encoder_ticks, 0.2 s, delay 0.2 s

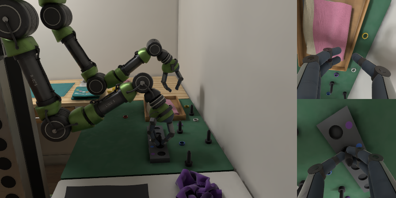R joints -4 7 113 -16 -85 -157, 539 -217 43, -3 2 -100, -92 39 3, 2, tips 0 -10 144, 12 8 146, -12 10 146. L joints -5 21 107 -10 -82 -168, 640 192 127, 12 0 -99, 98 16 12, 23, tips 0 20 145, 12 -19 146, -12 -20 146. Torso joints 554. Base. Camera 465 -1064 509, 3 94 -33, 100 -4 -2
2005,2127,3339,1869,1079,263,2,0,-10,144,12,8,146,-12,10,146,1992,2288,3266,1940,1115,134,23,0,20,145,12,-19,146,-12,-20,146,554,0,0,2048

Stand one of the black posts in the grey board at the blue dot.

2004,2129,3346,1869,1070,261,0,0,-5,142,12,4,144,-12,6,145,1992,2287,3267,1940,1115,134,23,0,21,145,12,-19,146,-12,-20,146,554,0,0,2048
